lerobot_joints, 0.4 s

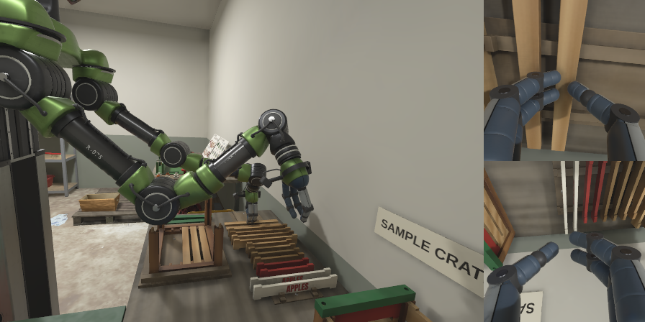R joints 5 39 92 -37 -106 -109, 700 -331 250, 29 4 -96, -3 100 4, 12, tips 0 -15 145, 12 14 146, -12 14 146. L joints -15 50 35 -37 -95 -75, 711 116 31, 0 -3 -100, 0 100 -3, 8, tips 0 12 144, 12 -13 146, -12 -13 146. Torso joints 619. Base. Camera 393 -850 490, 26 95 -18, 97 -25 6
{"right_j1.pos": 5.1, "right_j2.pos": 39.5, "right_j3.pos": 91.6, "right_j4.pos": -37.3, "right_j5.pos": -105.6, "right_j6.pos": -109.2, "right_grip.pos": 10, "right_thumb_x.pos": 0.0, "right_thumb_y.pos": -15.3, "right_thumb_z.pos": 145.2, "right_index_x.pos": 11.5, "right_index_y.pos": 14.1, "right_index_z.pos": 146.2, "right_middle_x.pos": -11.5, "right_middle_y.pos": 14.1, "right_middle_z.pos": 146.2, "left_j1.pos": -15.0, "left_j2.pos": 50.1, "left_j3.pos": 34.9, "left_j4.pos": -37.0, "left_j5.pos": -95.0, "left_j6.pos": -75.2, "left_grip.pos": 6, "left_thumb_x.pos": 0.0, "left_thumb_y.pos": 12.4, "left_thumb_z.pos": 144.4, "left_index_x.pos": 11.5, "left_index_y.pos": -12.6, "left_index_z.pos": 146.2, "left_middle_x.pos": -11.5, "left_middle_y.pos": -12.6, "left_middle_z.pos": 146.2, "t1.pos": 619.4, "forward.pos": 0.0, "left.pos": 0.0, "turn_left.pos": 0.0}

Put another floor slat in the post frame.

{"right_j1.pos": 5.1, "right_j2.pos": 39.4, "right_j3.pos": 91.7, "right_j4.pos": -37.3, "right_j5.pos": -105.7, "right_j6.pos": -109.2, "right_grip.pos": 10, "right_thumb_x.pos": 0.0, "right_thumb_y.pos": -15.4, "right_thumb_z.pos": 145.7, "right_index_x.pos": 11.5, "right_index_y.pos": 14.5, "right_index_z.pos": 146.3, "right_middle_x.pos": -11.5, "right_middle_y.pos": 14.5, "right_middle_z.pos": 146.3, "left_j1.pos": -17.3, "left_j2.pos": 46.1, "left_j3.pos": 46.4, "left_j4.pos": -40.1, "left_j5.pos": -100.2, "left_j6.pos": -80.0, "left_grip.pos": 0, "left_thumb_x.pos": 0.0, "left_thumb_y.pos": 0.4, "left_thumb_z.pos": 138.9, "left_index_x.pos": 11.5, "left_index_y.pos": -2.6, "left_index_z.pos": 142.2, "left_middle_x.pos": -11.5, "left_middle_y.pos": -2.6, "left_middle_z.pos": 142.2, "t1.pos": 619.4, "forward.pos": 0.1, "left.pos": 0.0, "turn_left.pos": 0.0}
